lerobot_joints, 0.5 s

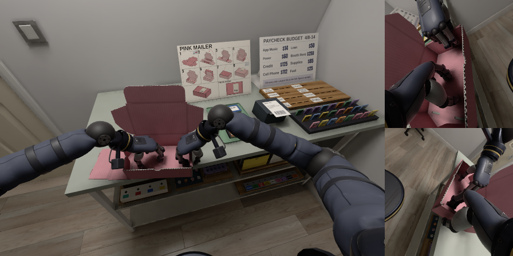R joints 52 38 -56 113 75 -77 -20, 443 -74 838, 1 -9 -100, 15 99 -9, 17, tips 16 29 124, 23 60 124, 6 61 124, -10 42 58, -22 41 54. L joints 70 43 -83 105 82 -52 -15, 488 70 817, 1 1 -100, -29 96 1, 50, tips 15 -12 125, 24 -77 125, 6 -78 125, -10 -40 66, -22 -39 59. Torso joints 615. Base. Head -12 45. Camera 125 -17 1330, 70 -14 -70, -20 -98 0
{"right_j1.pos": 51.6, "right_j2.pos": 38.4, "right_j3.pos": -56.4, "right_j4.pos": 112.9, "right_j5.pos": 74.7, "right_j6.pos": -76.5, "right_j7.pos": -19.8, "right_grip.pos": 17, "right_thumb_x.pos": 16.2, "right_thumb_y.pos": 28.8, "right_thumb_z.pos": 123.9, "right_index_x.pos": 22.8, "right_index_y.pos": 60.1, "right_index_z.pos": 124.1, "right_middle_x.pos": 6.1, "right_middle_y.pos": 61.0, "right_middle_z.pos": 123.6, "right_ring_x.pos": -9.9, "right_ring_y.pos": 41.7, "right_ring_z.pos": 57.8, "right_little_x.pos": -22.4, "right_little_y.pos": 40.7, "right_little_z.pos": 54.2, "left_j1.pos": 70.0, "left_j2.pos": 43.2, "left_j3.pos": -82.9, "left_j4.pos": 105.4, "left_j5.pos": 82.4, "left_j6.pos": -51.5, "left_j7.pos": -14.6, "left_grip.pos": 53, "left_thumb_x.pos": 15.4, "left_thumb_y.pos": -12.4, "left_thumb_z.pos": 124.6, "left_index_x.pos": 24.2, "left_index_y.pos": -77.5, "left_index_z.pos": 125.2, "left_middle_x.pos": 6.0, "left_middle_y.pos": -78.4, "left_middle_z.pos": 125.2, "left_ring_x.pos": -9.8, "left_ring_y.pos": -40.1, "left_ring_z.pos": 66.4, "left_little_x.pos": -21.6, "left_little_y.pos": -39.2, "left_little_z.pos": 59.3, "t1.pos": 615.0, "forward.pos": 0.0, "left.pos": 0.0, "turn_left.pos": 0.0, "pan.pos": -11.5, "tilt.pos": 44.6}

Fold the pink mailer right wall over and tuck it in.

{"right_j1.pos": 51.9, "right_j2.pos": 39.0, "right_j3.pos": -55.4, "right_j4.pos": 112.6, "right_j5.pos": 77.3, "right_j6.pos": -75.8, "right_j7.pos": -20.1, "right_grip.pos": 23, "right_thumb_x.pos": 15.3, "right_thumb_y.pos": 27.3, "right_thumb_z.pos": 124.2, "right_index_x.pos": 23.8, "right_index_y.pos": 65.1, "right_index_z.pos": 125.1, "right_middle_x.pos": 6.1, "right_middle_y.pos": 64.7, "right_middle_z.pos": 124.9, "right_ring_x.pos": -10.5, "right_ring_y.pos": 43.5, "right_ring_z.pos": 76.8, "right_little_x.pos": -20.9, "right_little_y.pos": 39.1, "right_little_z.pos": 58.7, "left_j1.pos": 69.5, "left_j2.pos": 42.5, "left_j3.pos": -84.6, "left_j4.pos": 104.1, "left_j5.pos": 81.4, "left_j6.pos": -53.1, "left_j7.pos": -14.8, "left_grip.pos": 50, "left_thumb_x.pos": 15.0, "left_thumb_y.pos": -13.0, "left_thumb_z.pos": 124.2, "left_index_x.pos": 22.9, "left_index_y.pos": -72.1, "left_index_z.pos": 126.1, "left_middle_x.pos": 7.0, "left_middle_y.pos": -80.1, "left_middle_z.pos": 126.2, "left_ring_x.pos": -9.9, "left_ring_y.pos": -40.5, "left_ring_z.pos": 65.9, "left_little_x.pos": -21.5, "left_little_y.pos": -39.2, "left_little_z.pos": 59.2, "t1.pos": 613.8, "forward.pos": 0.0, "left.pos": 0.0, "turn_left.pos": 0.0, "pan.pos": -11.5, "tilt.pos": 44.6}
